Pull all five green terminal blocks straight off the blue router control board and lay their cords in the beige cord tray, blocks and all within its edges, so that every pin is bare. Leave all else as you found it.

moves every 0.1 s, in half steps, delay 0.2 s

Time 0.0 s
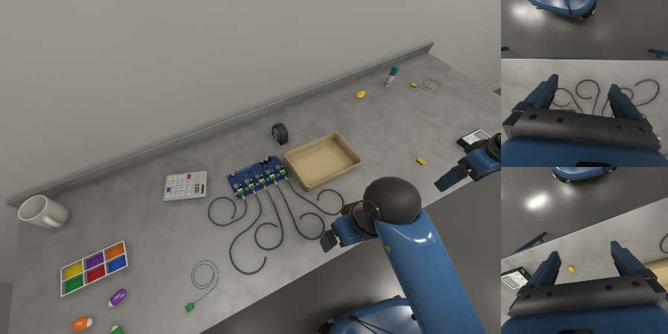C557 R632638317500600500403500474094e672601251 L550640281500600500403500474094e579605211

hold
B501502501
B505509503
B510518505
B514526507
B518534510
B523542513
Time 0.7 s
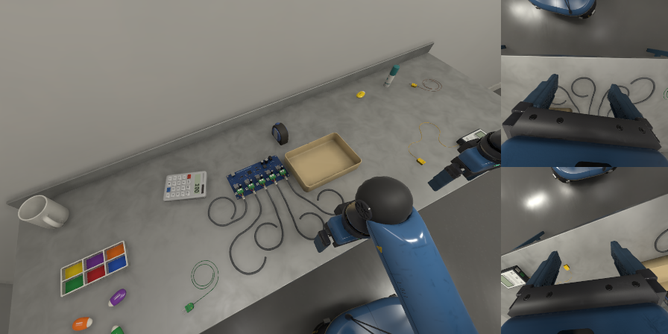C557 R626638318499600500404499473094e667601252 L545639281499600500404499473094e574605211

B526548514
B528552515
B529555516
B531558517
B531559518
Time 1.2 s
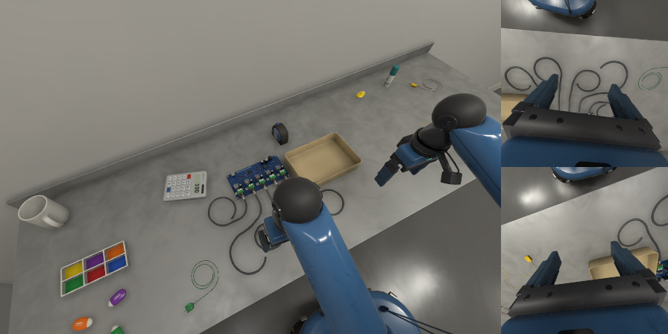C557 R590638323500600500405500468094e638601259 L511640283500600500405500468094e547605214

B531559518
B530557517
B529554516
B527550515
B524544513
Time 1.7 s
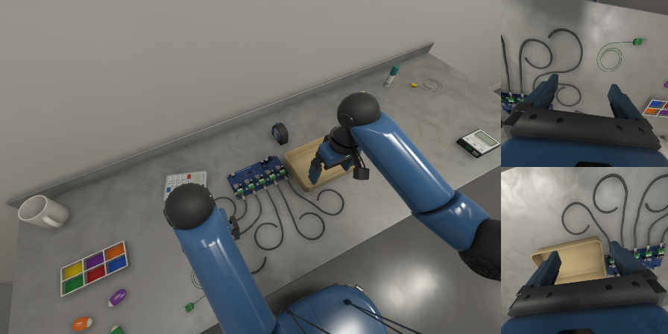C557 R545638327500600500407500462094e598601266 L469640281500600500407500462094e510605215

B520537511
B516531509
R506498499 B512523507
B508514505
hold
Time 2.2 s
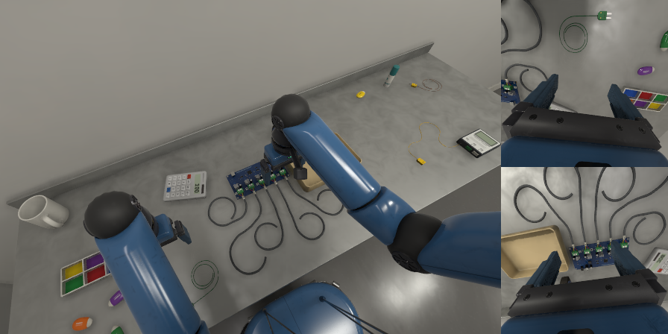C557 R515638328500600500409500458094e568601270 L441640279500600500409500458094e483605214

hold
hold
hold
hold
hold
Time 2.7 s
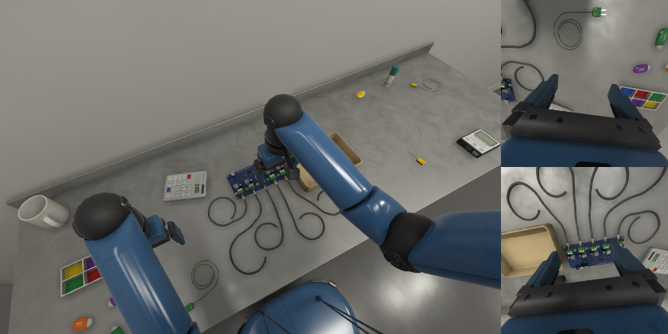C557 R513638328500600500409500457094e564601270 L439640279500600500409500457094e479605214

R509518523500500500465
R524538548500502500460
R533552561500502500460
R535558564500500500460
R528558556502500500460
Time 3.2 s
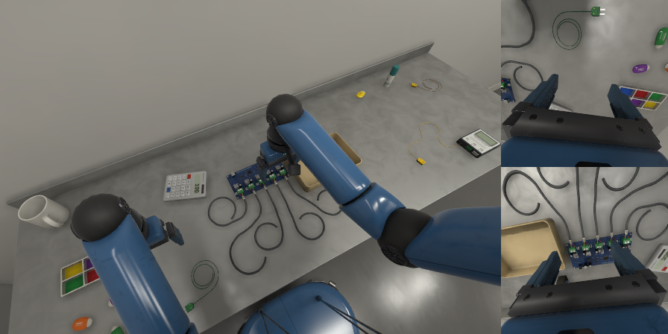C557 R516644335500600500409500458093e564600272 L438640278500600500410500457094e479605214

R518552539502500500460
R508530521502500500468
hold
hold
hold
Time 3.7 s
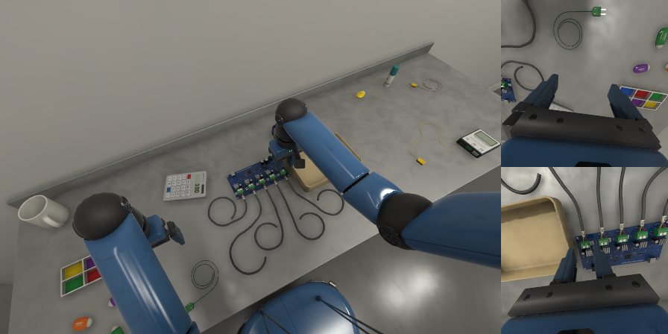C557 R521656346501600500409500458026e565598279 L439640279500600500409500457094e479605214

R502500500
hold
hold
hold
hold
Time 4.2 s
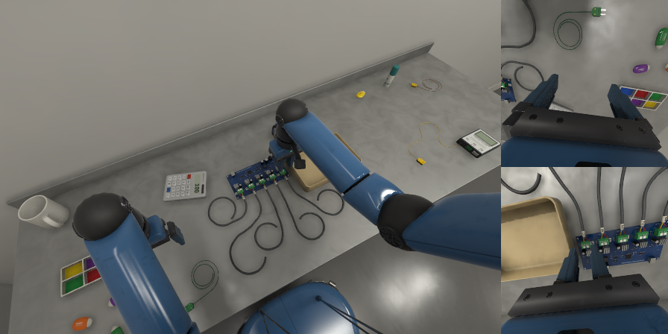C557 R521656346500600500409500458025e565598278 L439640279500600500409500457094e479605214

R500522500
R500544500498500500500
R500550500
R498542500
R500524500
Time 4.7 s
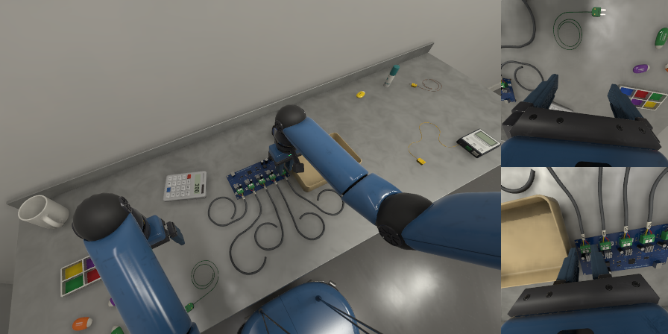C557 R521662346500600499409500458025e564598279 L439640278500600500409500457094e479605214

hold
hold
R500498498500500502475
hold
hold
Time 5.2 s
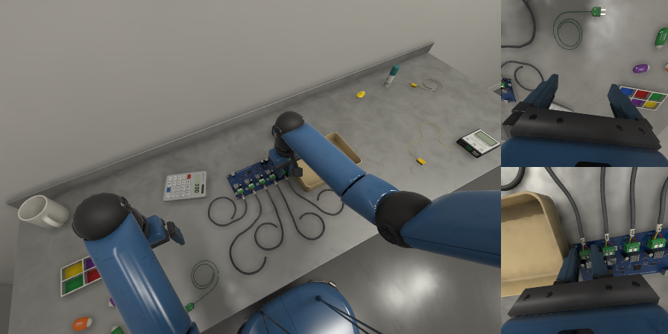C557 R521667346500600499409500458025e564598279 L439640279500600500409500457094e479605214

hold
hold
hold
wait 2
R502488502
R502474502
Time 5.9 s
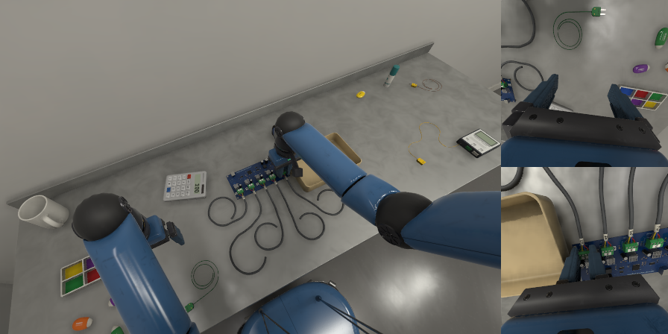C557 R521667346499600499409499458019e564598279 L439640278500600500410500457094e479605214

R502454502
R502434500504500499500
R511416492509498504500
R518404488516496507500
R524398487522496510500
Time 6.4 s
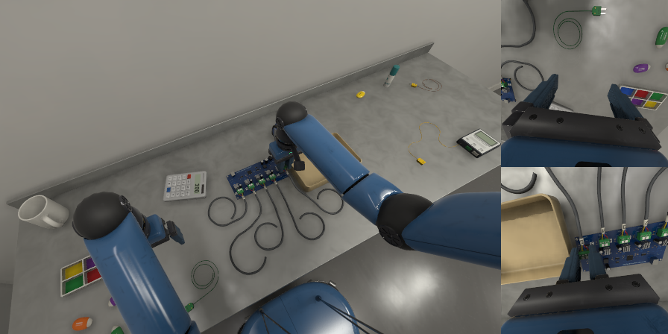C557 R521656346499600501409500458019e565598278 L439640279500600500409500457094e479605214

R527398484525496511500
R529396484525496513500
R529396484527494511500
R529394490527492511500
R527396501524488509500
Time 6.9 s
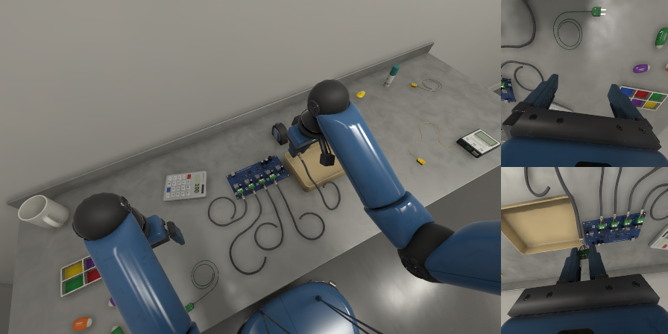C557 R529628342488596523411500454019e573604267 L439640279500600500409500457094e479605214

R516410531520478500500
R505430564515466491500
R493464587505460483500
R484494595497462476500
R482506583495468476500
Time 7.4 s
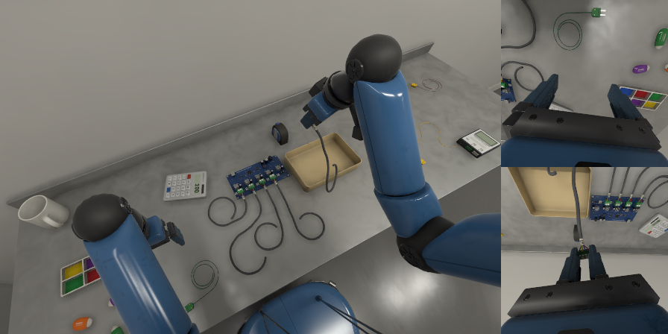C557 R533605350480591537423509437019e573603271 L439640278500600500409500457094e479605214

R488504564496476482500
R495500534500486492500
hold
hold
R500500498500500500500
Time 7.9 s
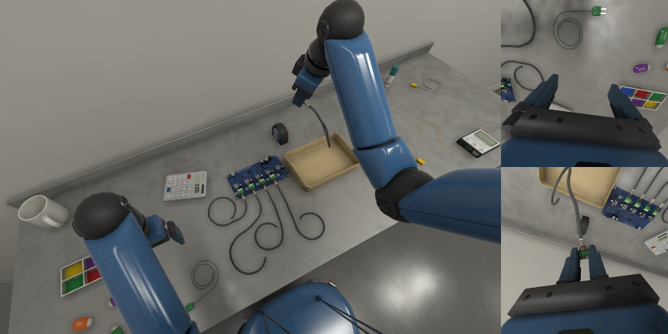C557 R530606367487595530442517421019e566594289 L438640279500600500409500457094e479605214

hold
R498500500
hold
hold
hold
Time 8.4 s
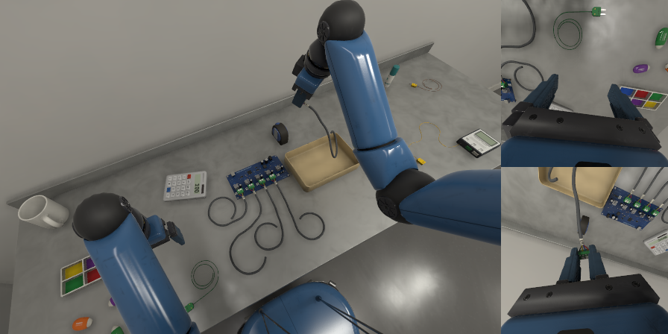C557 R530606367487594530442517421019e566594288 L439640279500600500409500457094e479605214

hold
hold
hold
hold
hold
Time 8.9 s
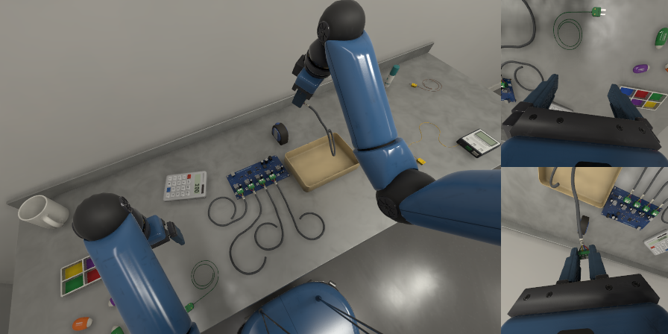C557 R530605367487594530442517421019e566594288 L439640279500600500409500457094e479605214

hold
hold
hold
hold
hold
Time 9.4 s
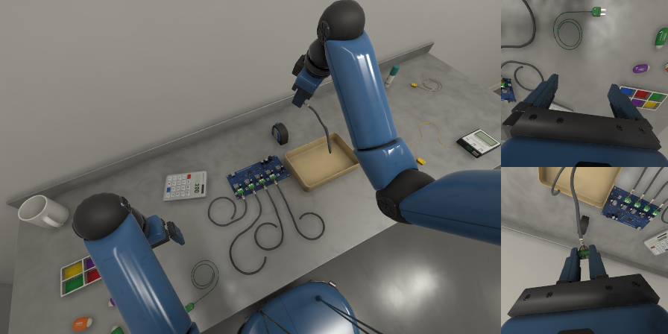C557 R530606367487594530442517421019e566594288 L439640279500600500409500457094e479605214

hold
hold
hold
hold
hold
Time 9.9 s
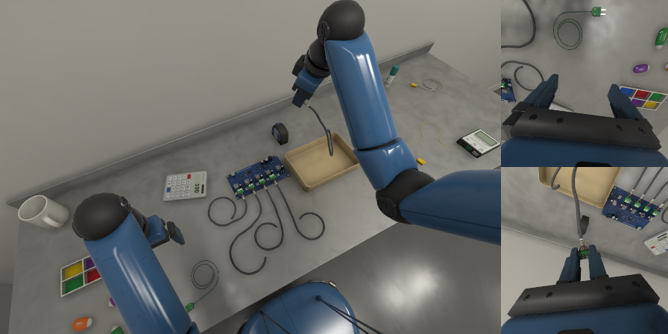C557 R530606367487594530442517421019e566594288 L439640279500600500409500457094e479605214

hold
hold
hold
hold
hold
